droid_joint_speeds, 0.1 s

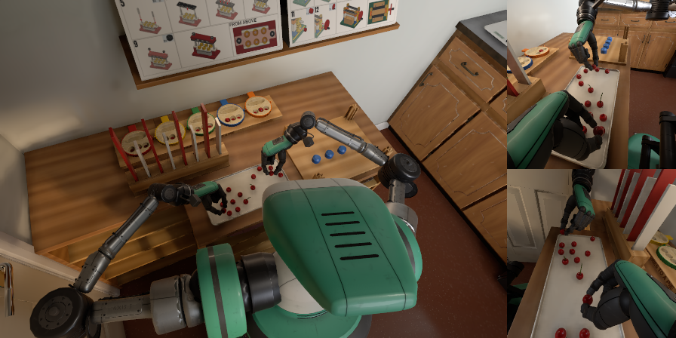R joints 88 45 -72 100 117 -74 -21, 446 -45 56, -43 8 -90, 19 98 0, 6, tips 15 32 124, 16 60 125, 7 44 67, -9 40 59, -21 40 54. L joints 78 92 -70 135 123 -50 -5, 345 150 58, -40 -40 -83, -70 71 0, 5, tips 15 -31 124, 16 -58 125, 7 -44 70, -10 -40 62, -21 -39 56. Torso joints 154. Base. Camera -6 211 923, 47 -20 -86, -24 -97 9

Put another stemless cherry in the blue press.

[0.10, -0.09, 0.06, -0.30, -0.06, 0.01, 0.16, 1.00, 0.000, 0.000, 0.000, 0.000, 0.000, 0.000, 0.000, 0.000, -0.009, -0.009, 0.009, -0.004, -0.003, 0.008, -0.011, 0.12, -0.47, 0.13, -0.01, -0.84, 0.17, 1.28, 1.00, 0.006, -0.015, 0.001, 0.003, 0.016, -0.007, 0.000, -0.001, -0.009, 0.000, 0.000, 0.000, 0.000, 0.000, 0.000, -0.001, 0.000, 0.000, 0.00]
